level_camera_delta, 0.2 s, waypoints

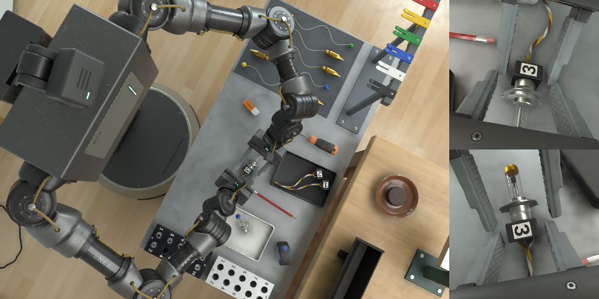R 85 1418 61, 42 75 52, 78 1 -63, 48. L 105 1411 82, -44 71 -55, -78 0 63, 60. Base. Camera 1436, 1 100 9, 100 -1 0

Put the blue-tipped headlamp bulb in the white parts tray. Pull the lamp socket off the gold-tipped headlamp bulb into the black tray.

R500500500500500500471 L500500500500500500466 B500500500
